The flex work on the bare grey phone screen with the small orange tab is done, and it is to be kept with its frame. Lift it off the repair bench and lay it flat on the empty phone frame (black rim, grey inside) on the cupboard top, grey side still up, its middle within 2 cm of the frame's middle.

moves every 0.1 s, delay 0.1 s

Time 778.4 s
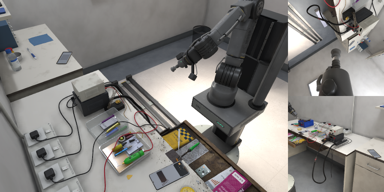C541 R536640454441575530424461447040e625586500

hold
R501503492495503501500
R503507481488507501500
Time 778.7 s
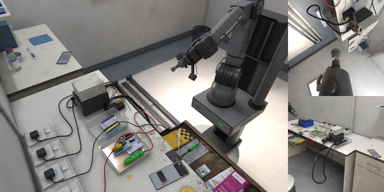C541 R536641454441575529424461448040e625586500

R505513468480511501500
R507518457473516500500
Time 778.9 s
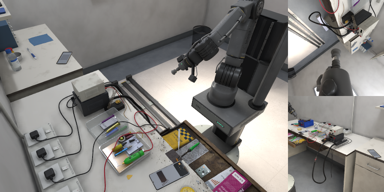C541 R536642448442578524421454458040e624585499

R508521451470519499500
R507522449469520497500
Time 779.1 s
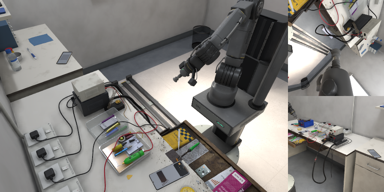C541 R538647438445582515417448480040e622584495

R507523450469520495500
R507524451469520493500
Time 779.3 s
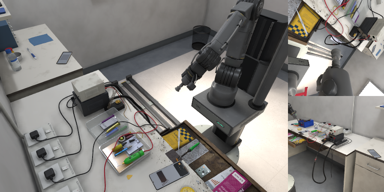C541 R540652427448585503415448505040e619583490

R507525451469521492500
R506527452470521490500
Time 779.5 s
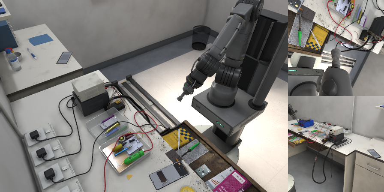C541 R541657416452588491415457530040e617582485

R505529453471521489500
R504530454472521489500
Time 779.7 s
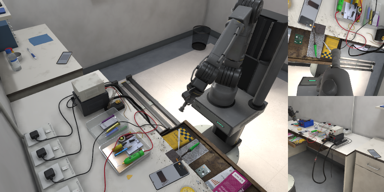C541 R542663406457588479419472551040e613581479

R504533456473521488500
R503535458473521488500
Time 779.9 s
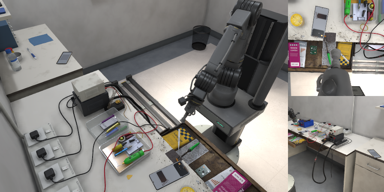C541 R543670395460586468427491568040e610581471

R502539461474521488500
R500543465475520488500
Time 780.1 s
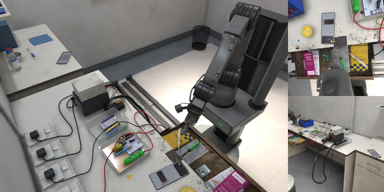C541 R544678386462582458439512579040e605582463

R498540474478518490500
R497534484483515492500
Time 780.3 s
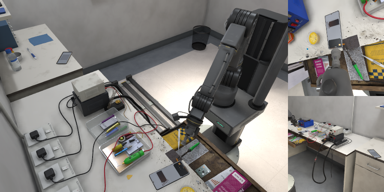C541 R543688379462578450453531583040e600585454

R498522492489509496500
R499509497
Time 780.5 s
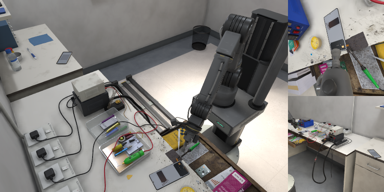C541 R543694377461574446464542583040e595588448

R500501500499500500500
hold
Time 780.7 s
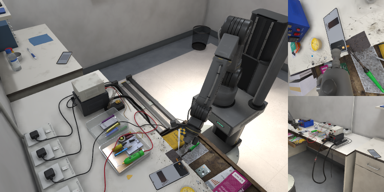C541 R543695376460573444465544583040e593589446

hold
R498501497502500498500
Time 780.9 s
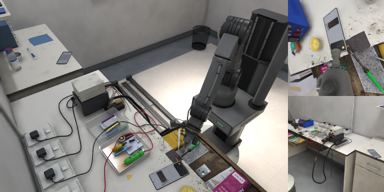C541 R543695376460573444465544583040e593589446

R495501493506500496500
R491502489510500493500
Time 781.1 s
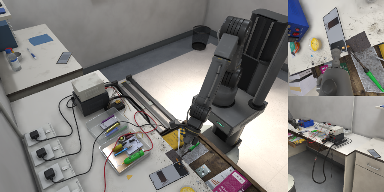C541 R542695375462575446466543584040e592589446

R487503486513500491500
R485505484515500489500
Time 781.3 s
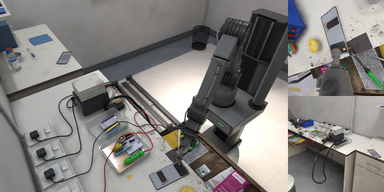C541 R540696373466581453468537587040e591590444

R486506483515500489500e487516477
R486508484515500489500
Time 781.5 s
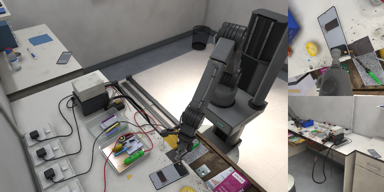C541 R536697369473589463471530591040e588593440

R487510484516500489500
R487513486516500489500
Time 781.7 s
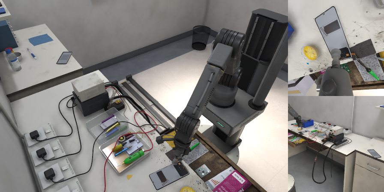C541 R533699365481594473473521594040e585597435

R490516488515500489460
R492517492514500490500
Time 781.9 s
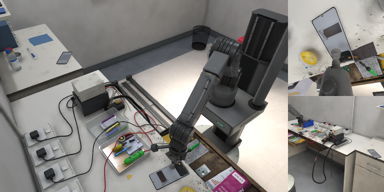C541 R531702362489598485474512596040e581603429

R496516495512500492500
R498515498508500495500
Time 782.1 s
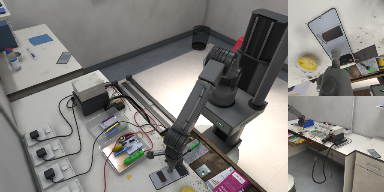C541 R529706361497600495475504597000e577609424

R499514499
R500511500
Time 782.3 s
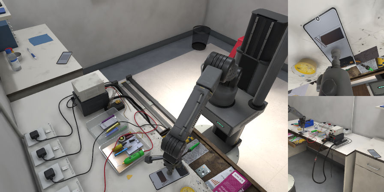C541 R529709361500600500475500597000e575614420

R500509500500500500500
R500506500
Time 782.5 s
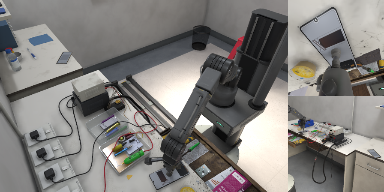C541 R529711360500600500475500597000e574615419

R500503500
hold
hold
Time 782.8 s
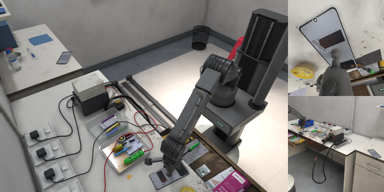C541 R529712360500600500475500597000e574616419

R500496500
R500487500
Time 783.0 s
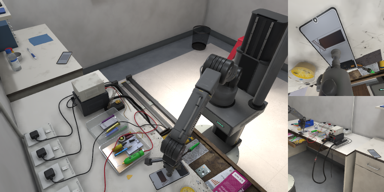C541 R529712360500600500475500597000e574616419

R500476501498500502500
R501467502495500504500
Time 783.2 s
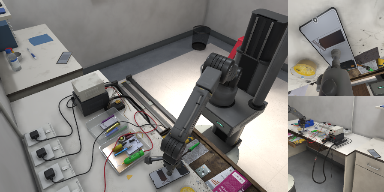C541 R529708361499600500475500597000e575615420

R501459505492500507500
R501454508490500510500
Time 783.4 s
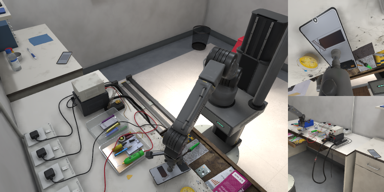C541 R529700361495600495475504597000e577610423

R502452512489499511500
R503453515488499511500
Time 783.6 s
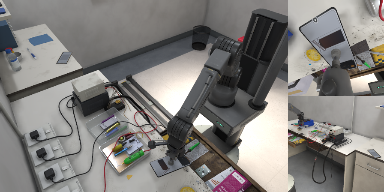C541 R529690363487598487474510596000e582602429

R503454518488500511500
R503456521488500511500
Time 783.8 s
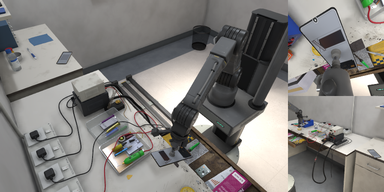C541 R530679367479595477473516595000e587594437

R504458524488500511500
R504459527488500511500
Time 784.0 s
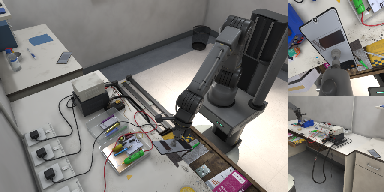C541 R531670372471590469471523593000e593589446

R505460529488499511500
R505463530489499511500
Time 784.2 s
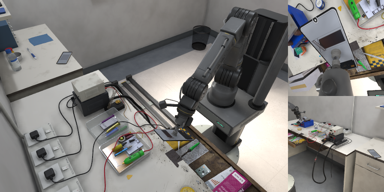C541 R532661378464584460468529590000e599584456

R504470526491500509500
R503479519493500506500
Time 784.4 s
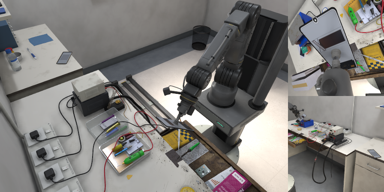C541 R533653384457578453465533588000e606582466

R502490511496500503500
R501497504
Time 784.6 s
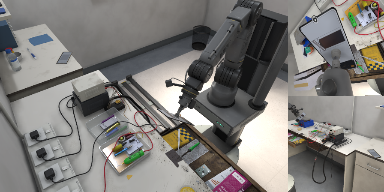C541 R534649388454574450464536586000e610581472

hold
hold
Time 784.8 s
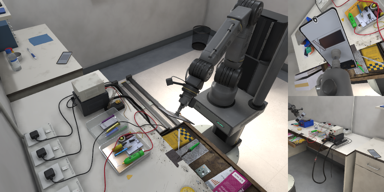C541 R534649388454573450464536586000e611581474

hold
B500497500
B500491500
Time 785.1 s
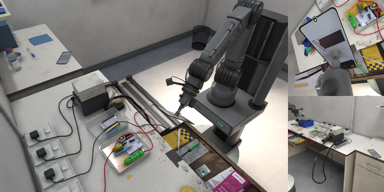C541 R534649388454573450464536586000e611581474

B500483500
B500476500
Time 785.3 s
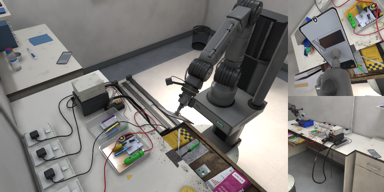C541 R533649389454573450464536586000e610581475

B500470500
B500465500
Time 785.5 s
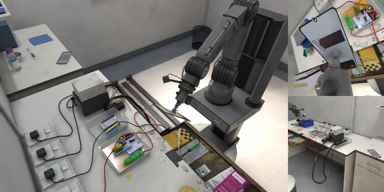C541 R530649394454573450464536586000e607581479

B500459500
B500453500
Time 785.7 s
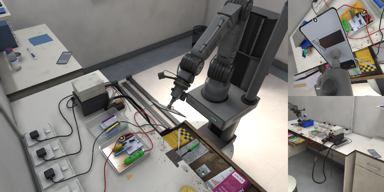C541 R526649400454573450464536586000e603581485

B500448500
B500444500
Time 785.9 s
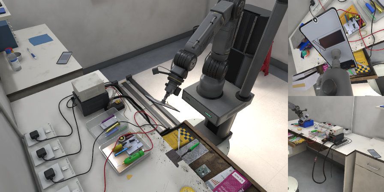C541 R520649408454573450464536586000e597581493

B500441500
B500437500
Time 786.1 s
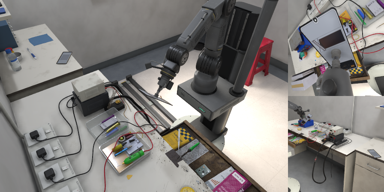C541 R513649418454573450464536586000e590581503

B500433499
B500431499
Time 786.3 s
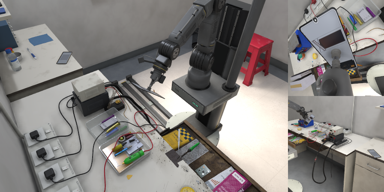C541 R505649429454573450464536586000e582581515

B500429500
R500500500500500501500 B500429500
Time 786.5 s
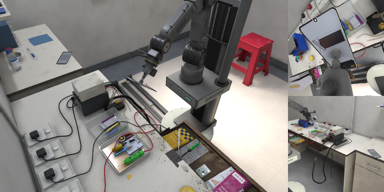C541 R496649442454573450464536586000e573581527

B500428500
B500428500
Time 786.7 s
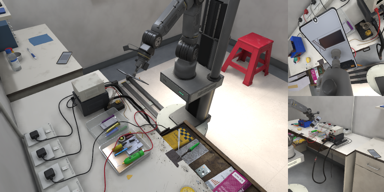C541 R486649455454573450464536586000e564581540

B500429500
B500431500
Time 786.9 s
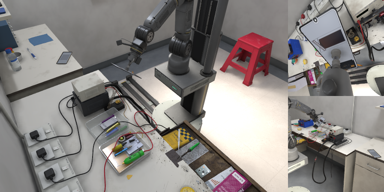C541 R477649468454573450464536586000e555581553

B500433500
B500436500
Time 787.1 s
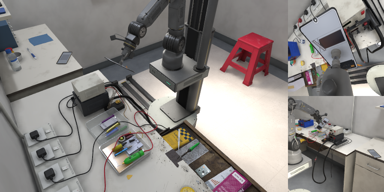C541 R468649480454573450464536586000e546581566

B500439500
B500442500
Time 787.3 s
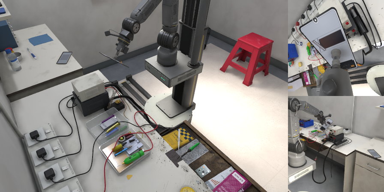C541 R460649492454573450464536586000e538581577

B500446500
B500452500
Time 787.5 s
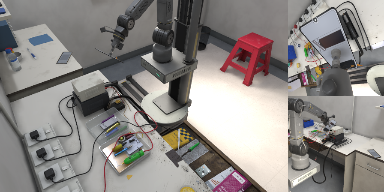C541 R453649503454573450464536586000e530581588

B500457500
B500463500
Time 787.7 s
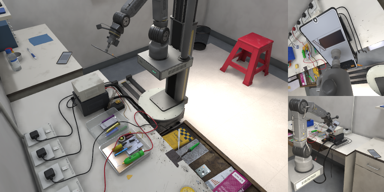C541 R446649512454573450464536586000e524581597

B500468499
B500475499
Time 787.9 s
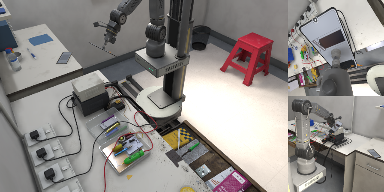C541 R441649519454573450464536586000e519581604

B500481500
B500488501
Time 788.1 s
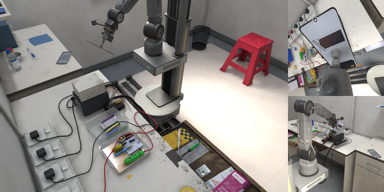C541 R438649524454573450464536586000e516581608

B500495500
hold
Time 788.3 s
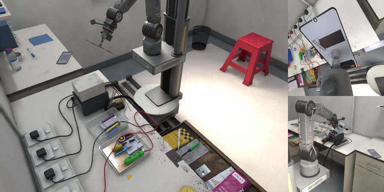C541 R436649526454573450464536586000e514581611

hold
hold
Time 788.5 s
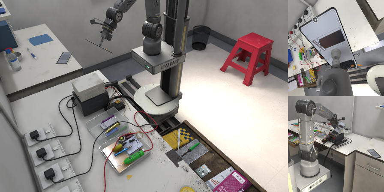C541 R436649526453573450464536586000e514581611

hold
R490502506503497499500
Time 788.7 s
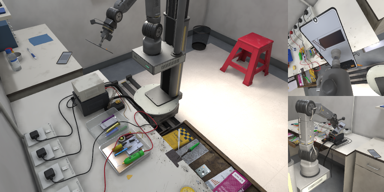C541 R436649526453573450464536586000e514581611

R479505514505493499500
R469508520507489499500
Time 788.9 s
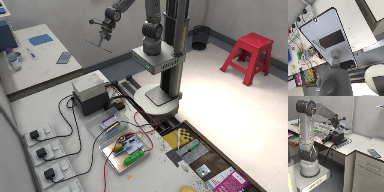C541 R433650528456575451461534586000e513581610

R464509525510487498500
R460510527511486498500
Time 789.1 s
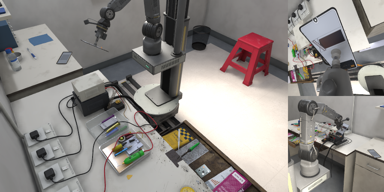C541 R426652533461578451454529584000e510581608

R459511527510486498500
R459511527510486498500
